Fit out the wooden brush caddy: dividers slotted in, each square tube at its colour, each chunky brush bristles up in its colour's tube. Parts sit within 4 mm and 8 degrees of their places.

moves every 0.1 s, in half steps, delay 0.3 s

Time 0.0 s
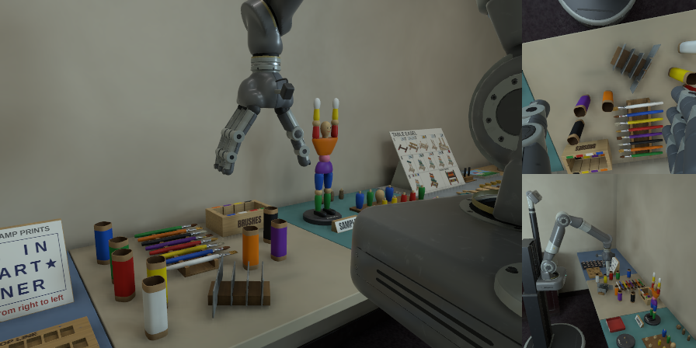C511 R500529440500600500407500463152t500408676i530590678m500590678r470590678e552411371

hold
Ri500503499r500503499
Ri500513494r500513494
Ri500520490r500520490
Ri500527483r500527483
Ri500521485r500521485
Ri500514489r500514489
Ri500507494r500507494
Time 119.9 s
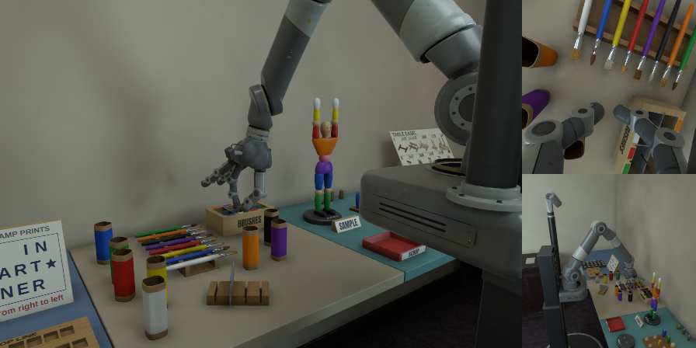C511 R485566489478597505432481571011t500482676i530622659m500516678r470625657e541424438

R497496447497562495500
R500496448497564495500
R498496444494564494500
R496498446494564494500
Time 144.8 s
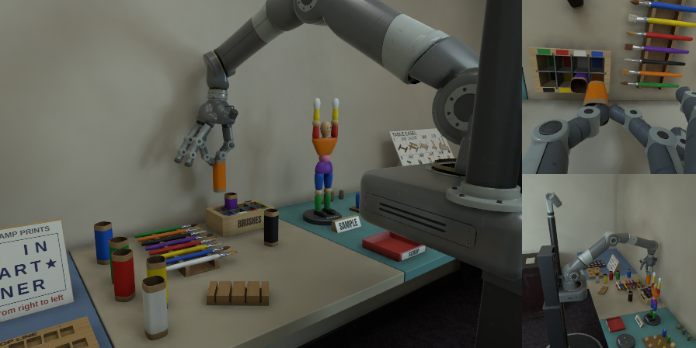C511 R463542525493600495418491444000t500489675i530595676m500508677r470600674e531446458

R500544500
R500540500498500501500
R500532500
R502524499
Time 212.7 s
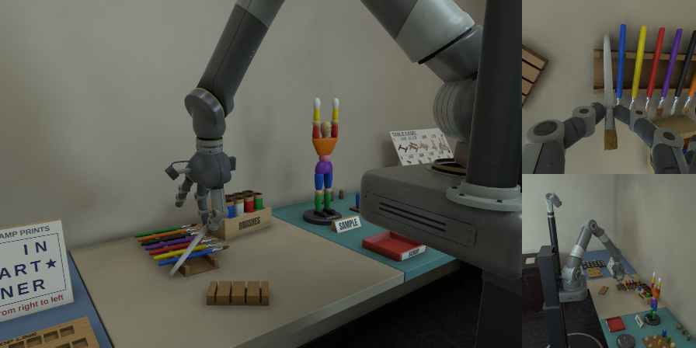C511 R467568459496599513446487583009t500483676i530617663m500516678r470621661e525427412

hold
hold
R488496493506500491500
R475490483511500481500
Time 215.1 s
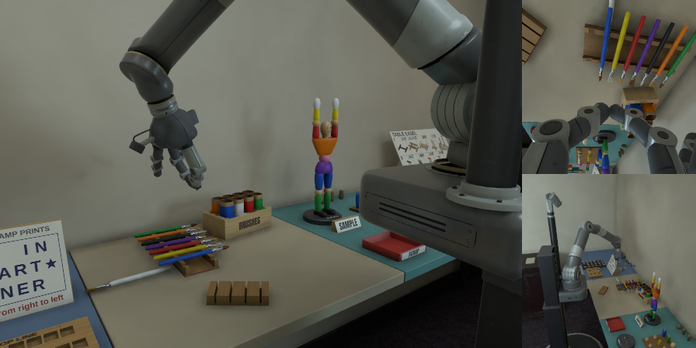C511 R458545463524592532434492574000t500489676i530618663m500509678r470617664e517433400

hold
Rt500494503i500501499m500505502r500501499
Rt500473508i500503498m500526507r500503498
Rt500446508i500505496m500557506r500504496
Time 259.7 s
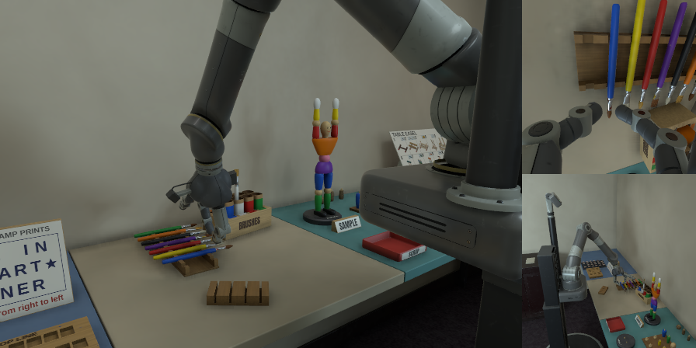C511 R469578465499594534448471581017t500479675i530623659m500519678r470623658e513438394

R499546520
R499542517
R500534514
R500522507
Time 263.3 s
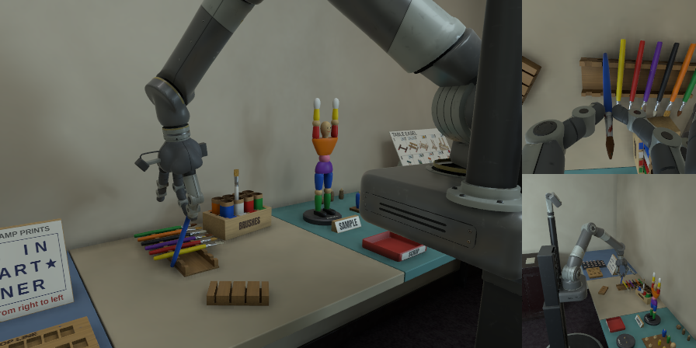C511 R455563463509599515445493583007t500483676i530615665m500513678r470613666e512439403

R505440526510490486500
R530440562505480492500
R547444591504472495500
R554444606504466495500
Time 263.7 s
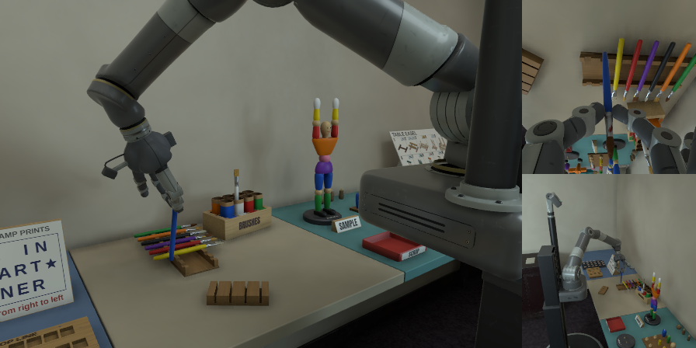C511 R447555458532590531442492581007t500483676i530616664m500513678r470616665e504450394

R556446609506462494500
R556450609507460496500e543450522
R557456608507462496500
R556460606505466497500
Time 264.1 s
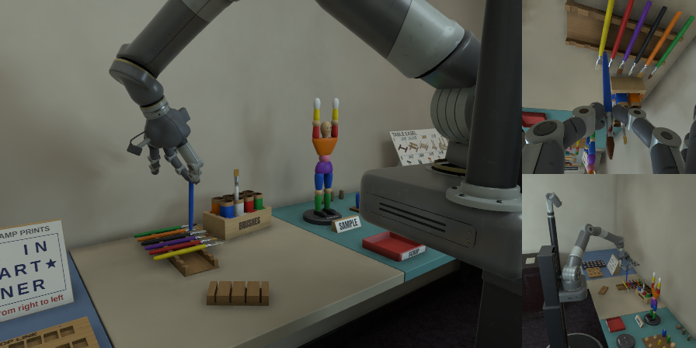C511 R456542477528587541426493567007t500483676i530615665m500513678r470616664e511440399

R549472595505474497500
R535490570504482500500
R518500539503490501500
R507502515
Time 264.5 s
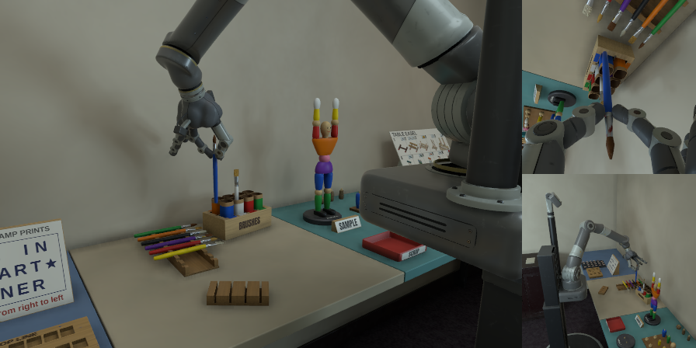C511 R468532501518584551410493543007t500483676i530615665m500513678r470616664e520430406

R501500502
hold
hold
R500522500499500503500i500501499
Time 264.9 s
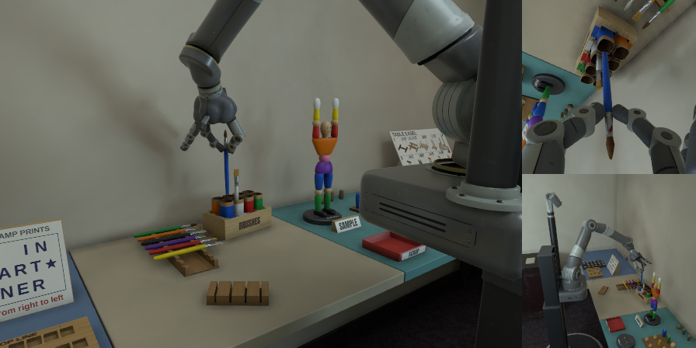C511 R473531512513583554406493534007t500483676i530615665m500513678r470616664e523428410

R500548500499498506500i500502498m500497499r500501499
R503564501500500504500t500502499
R503570501i500504496m500498499r500502498
R500574500i500506495r500504497
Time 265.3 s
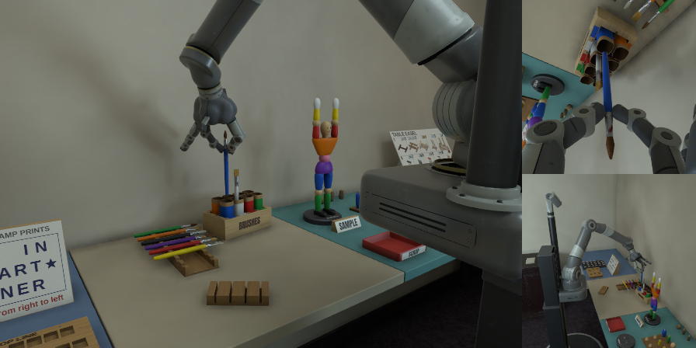C511 R473531512513583554406492534007t500483676i530615665m500513678r470616664e523428411

R500576500r500505496
R502566499i500507494
R502552499r500504497
R500534500
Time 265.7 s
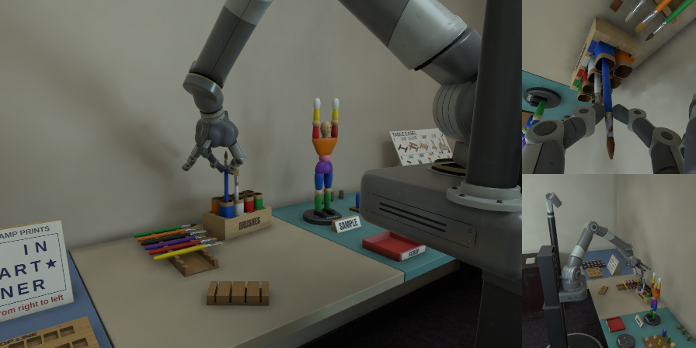C511 R473548512511584554407490535008t500483676i530613667m500514678r470615666e517434412

R500520500i500506495
R500510500
Rt500501500r500501499
R500500500500498500500
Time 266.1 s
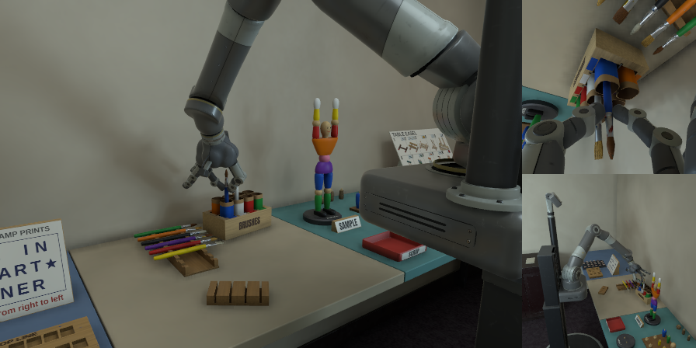C511 R473560512511584554407490535008t500483676i530614666m500514678r470619662e512440413

Ri500505496
Ri500504497m500498500r500499500
Rt500501500i500501499m500499500r500499500
Rt500499500i500498502m500501500
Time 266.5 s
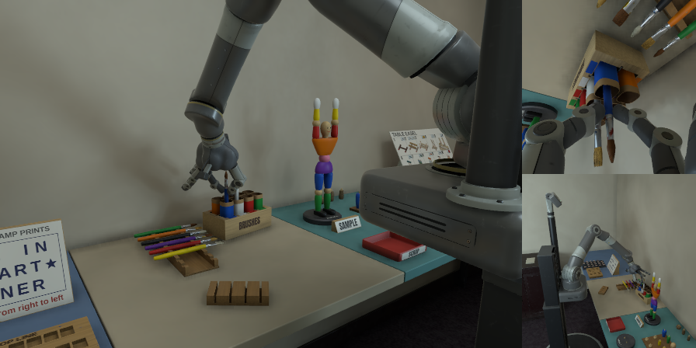C511 R473562512511584554407490534008t500483676i530616664m500514678r470620661e511441413

Rt500498500m500502500r500501500
Rt500496500m500503500r500499501
Rt500495500m500505500r500500501
Rt500495500i500505496m500506500r500502498
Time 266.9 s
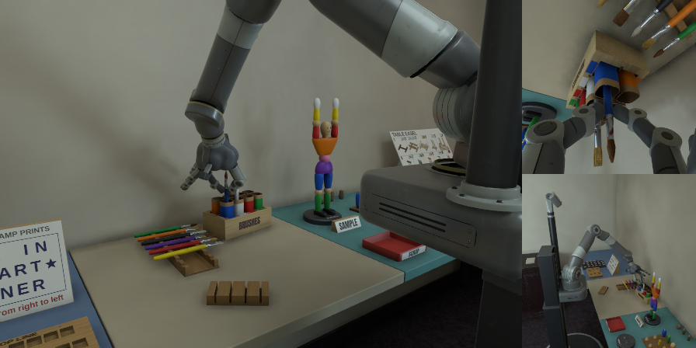C511 R473562511511584554406490534009t500483676i530618663m500515679r470619661e511441413

Ri500506495r500504496
Ri500506495r500504497
Ri500505495
Ri500505496r500502499
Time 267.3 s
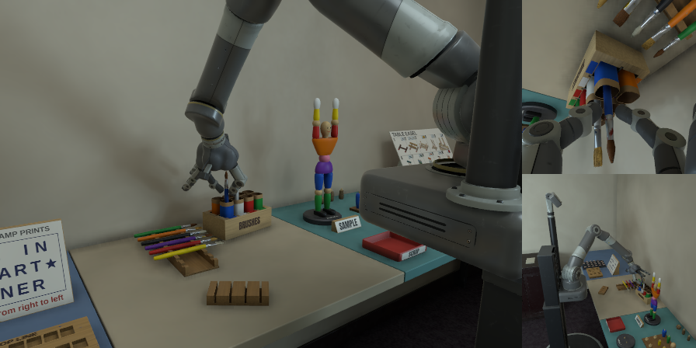C511 R473562511511584554406490534018t500478676i530616665m500520678r470620661e511441413

Ri500505496
R500496500
R500478500i500503497r500501499
R500458500
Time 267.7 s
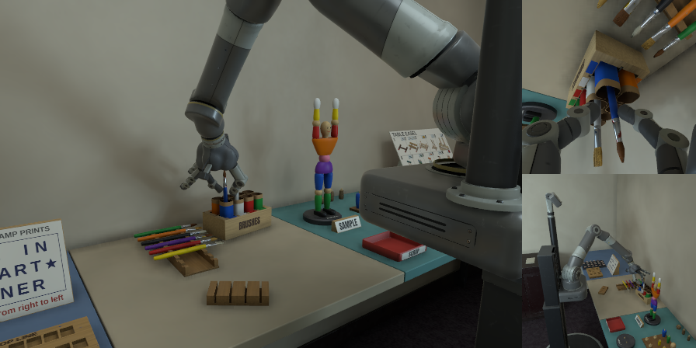C511 R473562511511584554406490534023t500476676i530620661m500522679r470625657e511441413

R503444501
R503440501
R500444500
R499452498
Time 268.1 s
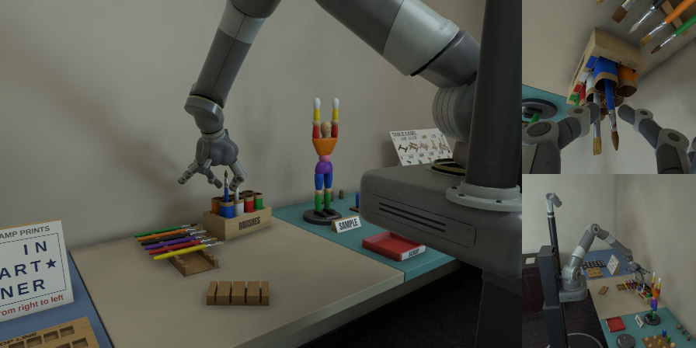C511 R473557511511584554406490534023t500476676i530624657m500522679r470623658e513438413

R500472500
R500490500
hold
hold
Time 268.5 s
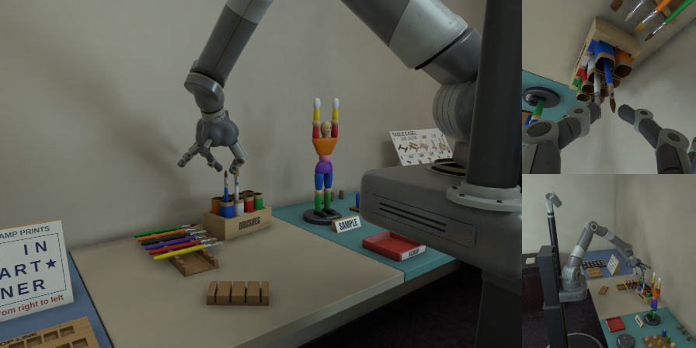C511 R473545511510584554406490534023t500476676i530625657m500522679r470623658e519432412

R500498500498490501500t500499500
R501494502495480503500
R505492504492476503500
R505494504492474503500
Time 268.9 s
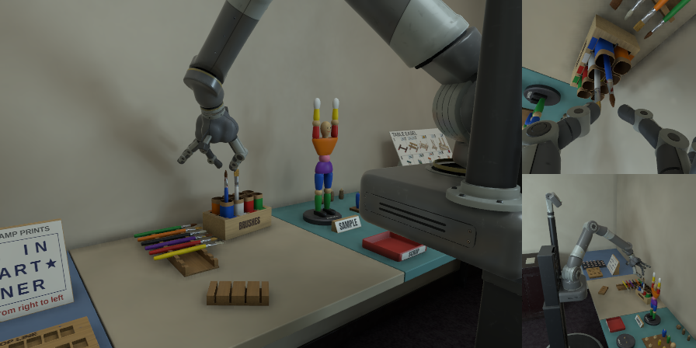C511 R473543511511584554406490534023t500476676i530625657m500522679r470623658e520431412

R502494503492474503500
R502494503492474503500
R502494503492474503500
R502494503492474503500
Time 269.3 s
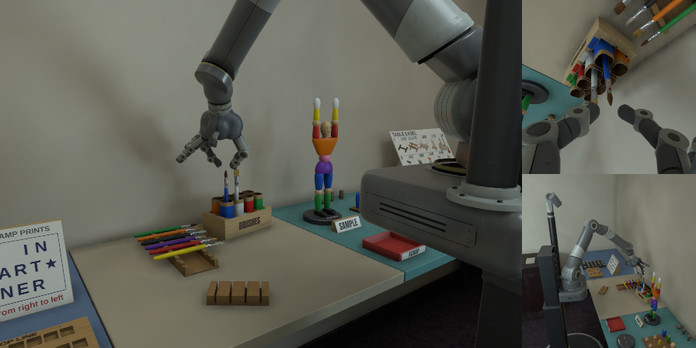C511 R473542512500586551402490517024t500475676i530625657m500522679r470623658e527426416

R502496503491476501500
R503496505491476501500
R502496506491474501500
R502496506491474501500
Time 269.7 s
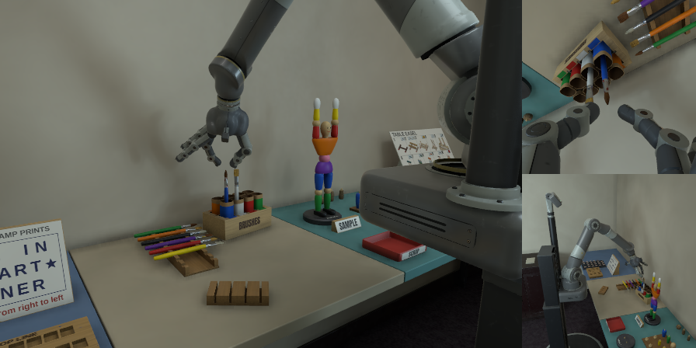C511 R473541512489589545401489498024t500475676i530625657m500522679r470623658e535422423

R502498506491476501500
R502498506491474501500
R500496507492474498500
R500496507492474498500
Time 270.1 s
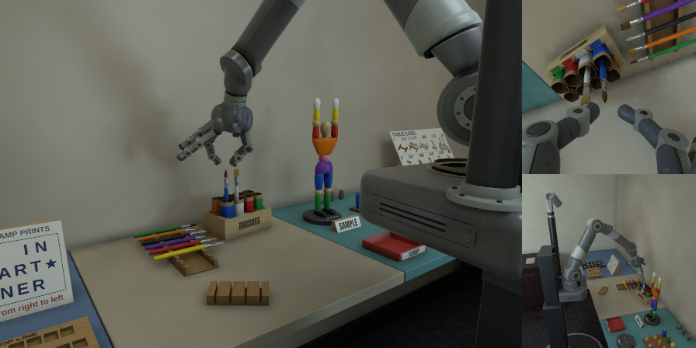C511 R473540513481591536403488479024t500475676i530625657m500522679r470623658e543420431

R499500506490472499500
R502500506490472499500
R503498508492472498500
R500498507493472497500
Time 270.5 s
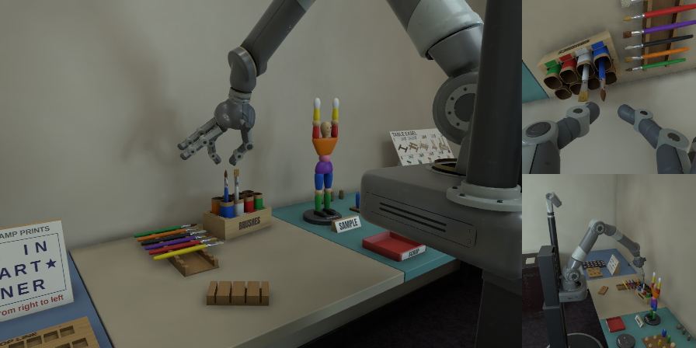C511 R473540514476593526409487461024t500475676i530625657m500522679r470623658e549420439

R500502507492474495500
R500502507492474495500
R500502507492472495500e498518527
R499500506492474495500
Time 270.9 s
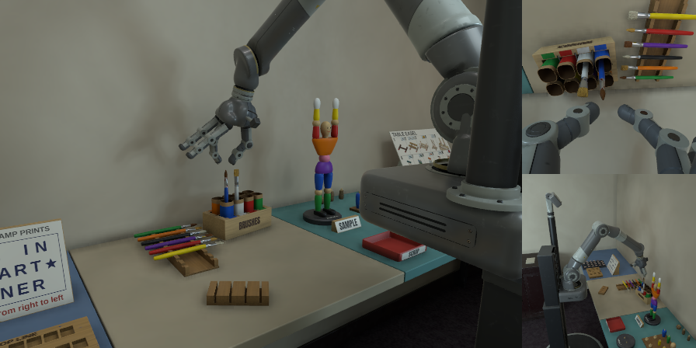C511 R473539515473595516418486445024t500475676i530625657m500522679r470623658e553423447

R499502506492476495500
R500502507495476496500
R500502507495476496500
R498502504494476494500
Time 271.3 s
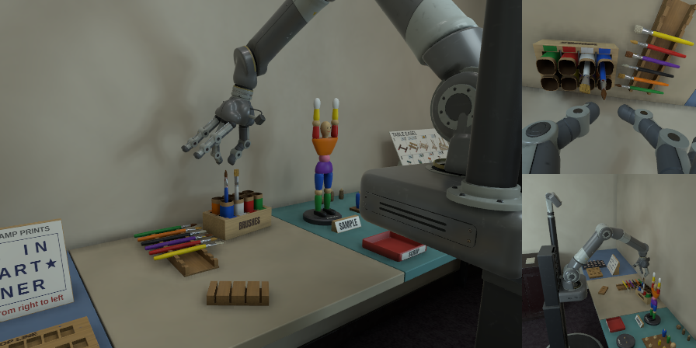C511 R473540517474597504432485428024t500475676i530625657m500522679r470623658e553427453

R499504506494476494500
R499504506497478495500
R500502504497478495500
R499502503497478495500
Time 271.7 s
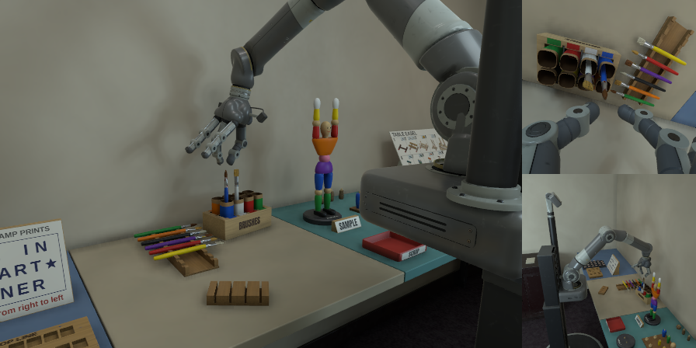C511 R473540518478597495447484417024t500475676i530625657m500522679r470623658e552432459

R498504504497478495500
R498506504496478493500
R498506501497480492500
R498506501498482494500
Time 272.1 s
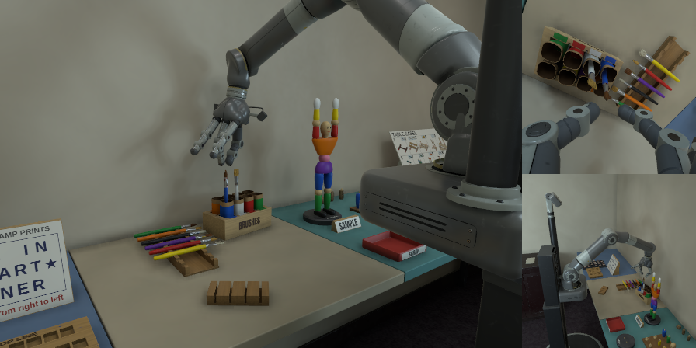C511 R473541519483598490460483410024t500475676i530625657m500522679r470623658e550436463

R500504500498488497500
R500502500
hold
hold
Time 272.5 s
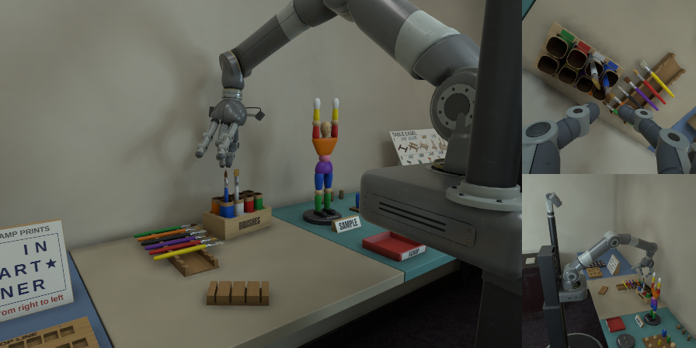C511 R472542519490598485476483405024t500475676i530625657m500522679r470623658e547441466

R499506498500492500500
R498514497498484501500
R500526496498486501500
R501534497500492500500
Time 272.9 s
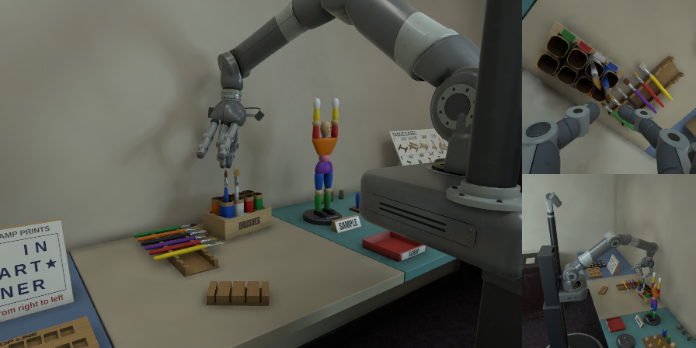C511 R472542519491598484478482404024t500475676i530625657m500522679r470623658e546442466

R501534494500496500500
R501532494
R501530497
R501530497
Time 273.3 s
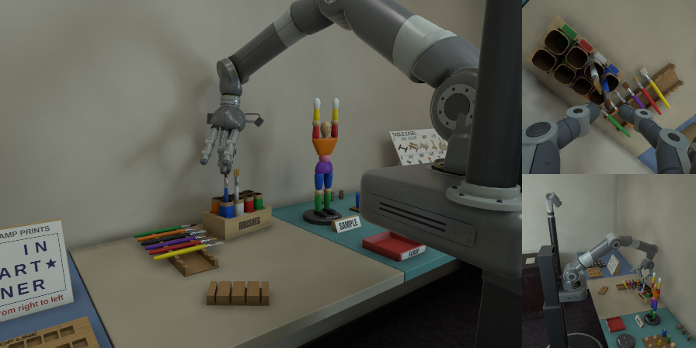C511 R472548518492598482487481403024t500475676i530625657m500522679r470623658e546445468

R501530497
R502526496
R501514497
R500504500
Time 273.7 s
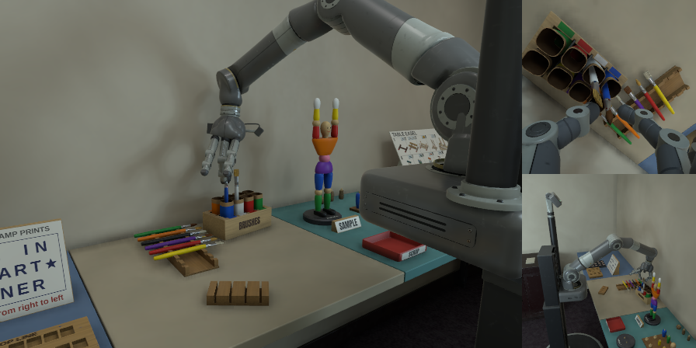C511 R472555517493598482488481403024t500475676i530625657m500522679r470623658e545447469

R500500500
hold
Rt500505500m500495500
Rm500494500
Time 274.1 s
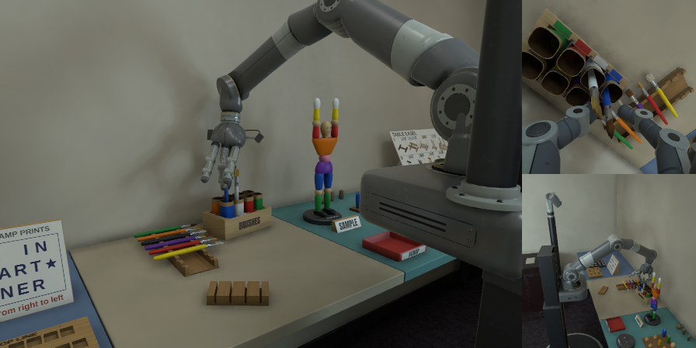C511 R472558517493598482488481403024t500475676i530625657m500522679r470623658e545449470

Rt500505500m500494500
Rt500505500m500494500
Rt500505500m500494500
Rt500505500m500494500
Rt500501500m500498499
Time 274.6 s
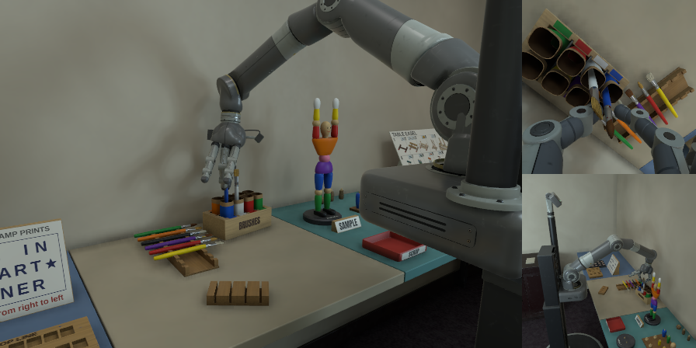C511 R473558517492598482488481403013t500480676i530625657m500516679r470623658e545448470

Rt500503499i500497502m500494497r500499500
Rt500503498i500493506r500497502
Rt500504498i500493506m500493497r500496503
Ri500494505r500499501
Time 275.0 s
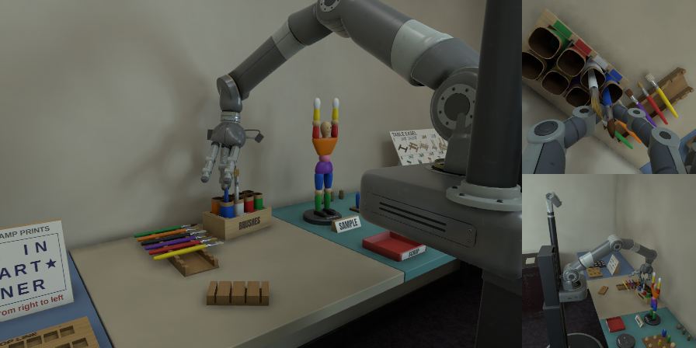C511 R473558517492598482488481403007t500483676i530625657m500513679r470623658e545448470

Ri500492506m500494498r500501499
hold
Ri500494504
R500496500r500497502
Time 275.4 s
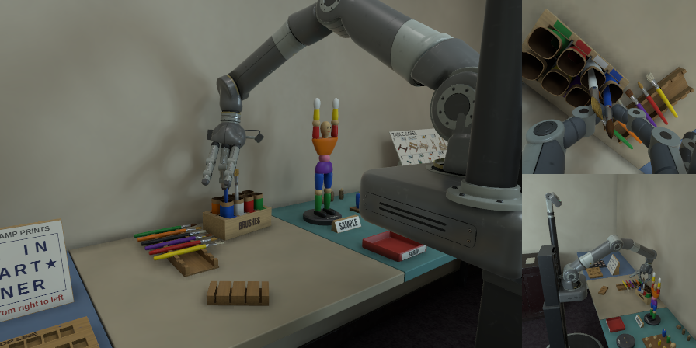C511 R473558517492598482488481403006t500483676i530617663m500513678r470615665e545448470

R499482503r500496503
R500466504
R500456504r500497502
R498452504
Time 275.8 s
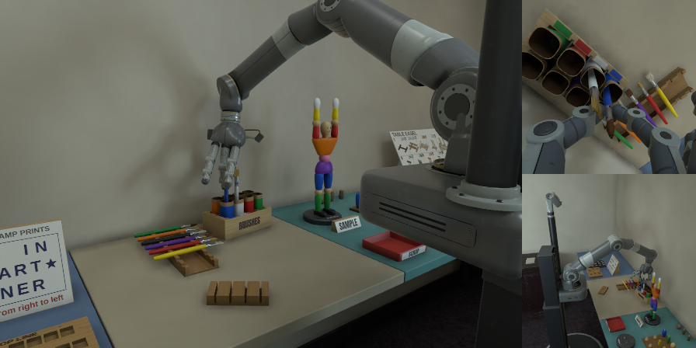C511 R473558517493598482487481403006t500483676i530610668m500513678r470615665e545448470

R498446501502500499500
R501444494504500500500r500498501
R504442488508500502500
R504442481510498501500
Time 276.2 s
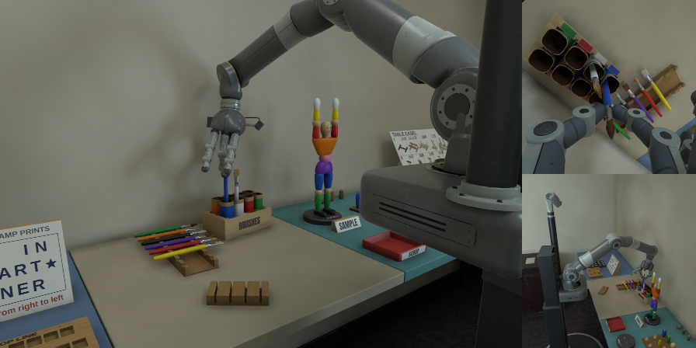C511 R472548518492598482487482403006t500483676i530610668m500513678r470611668e546445468

R503442479511498502500
R503446479511502502500
R504458488507516500500
R503474493502532499500
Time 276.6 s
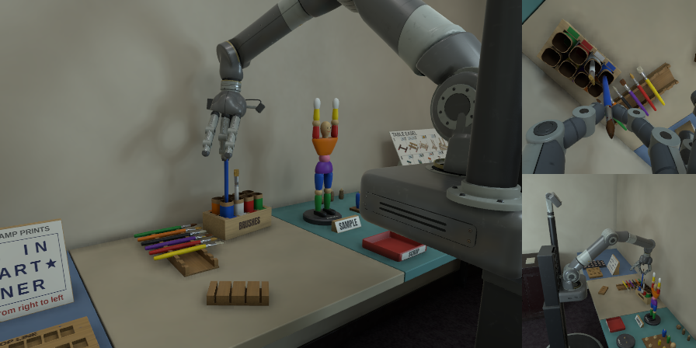C511 R473535515492599489488488401006t500483676i530610668m500513678r470609669e549437462

R499486498500548500500
R500488500500560500500
R501488497500564500500
R502490499500560500500
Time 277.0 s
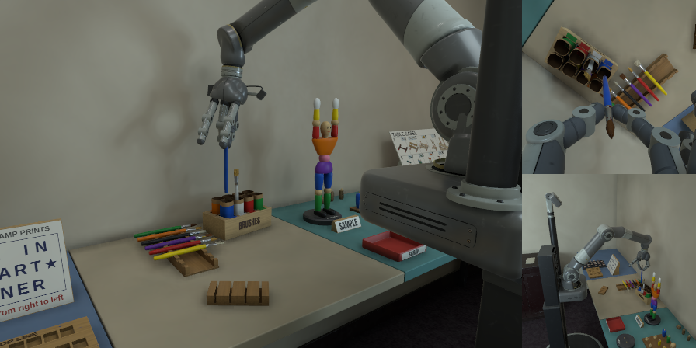C511 R473527513490599495476493403006t500483676i530610668m500513678r470609668e552429455

R500492500500550500500
R500494500500538500500
R500496500500530500500
R500498500500526500500
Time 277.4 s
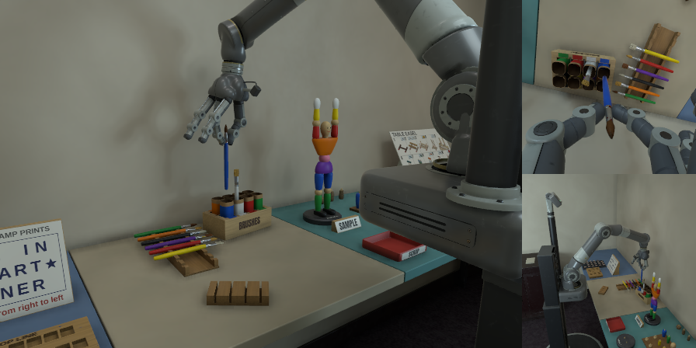C511 R473525513489599500435493425006t500483676i530610668m500513678r470609668e551425450

R500502500500530500500
R497506499500540500500
R499508498500552500500
R499510498500560500500
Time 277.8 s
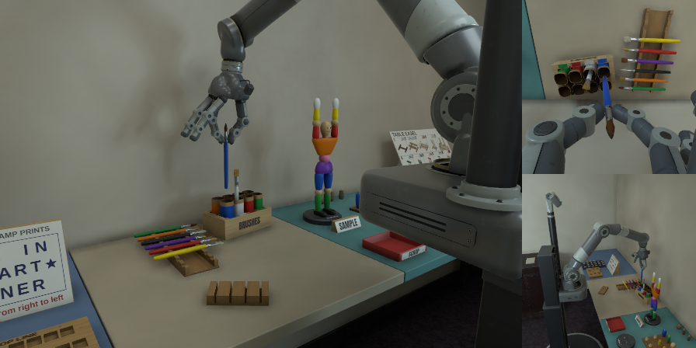C511 R473524513489599503416492447006t500483676i530610668m500513678r470609668e550424447

R500510500503562501500e478498476
R500512500502558499500
R499510498500546500500
R500508500500532500500
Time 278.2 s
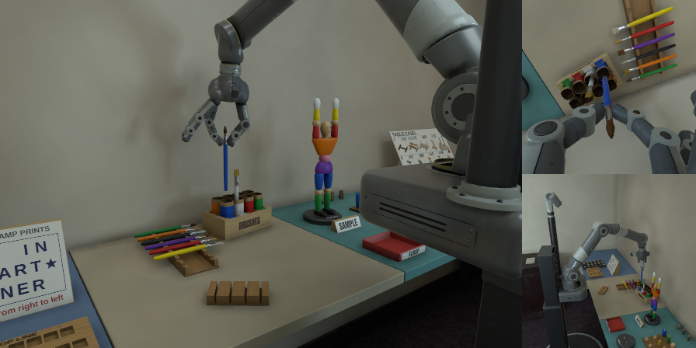C511 R473526513491599507401492485006t500483676i530610668m500513678r470609668e547424444

R503502501500516500500
hold
hold
hold
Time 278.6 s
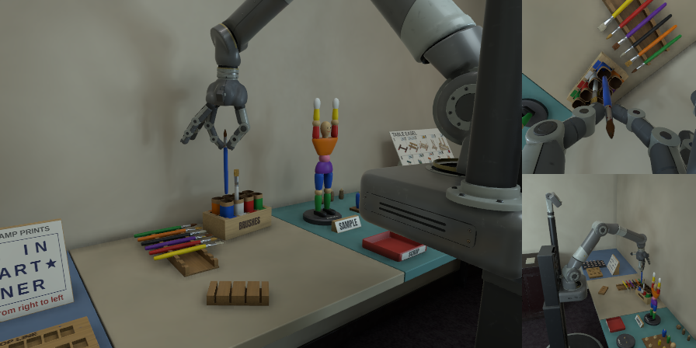C511 R473528513494599510402493517006t500483676i530610668m500513678r470609668e543424441

R500524500
R501548502499500503500t500503499i500501499m500495499r500502499
R501564502i500503498m500496499r500503498
R503570501i500504497r500504497
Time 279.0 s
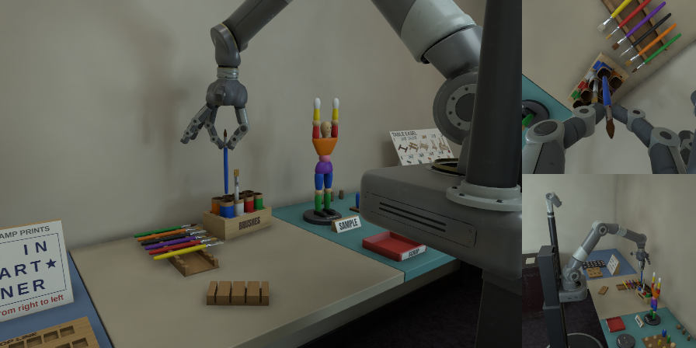C511 R473528513494599510402492517006t500483676i530610668m500513678r470609668e543424441

R502574499i500505497r500504497
R500576500i500504497r500504497
R500564500t500502500i500504497m500496499r500504497
R502552499i500503498r500504497
